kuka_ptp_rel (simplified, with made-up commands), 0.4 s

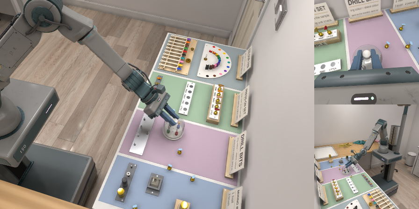R joints -38 42 -19 104 -112 21 -34, 703 162 85, 79 -17 -59, -22 -98 0, 21. Torso joints 484. Base. Camera 720 -396 877, -10 61 -79, 97 23 6

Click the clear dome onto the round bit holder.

PTP_REL {A1 -1.12, A2 -1.90, A3 -1.37, A4 0.50, A5 3.63, A6 -0.87, A7 -3.88}
GRIP(0.0)
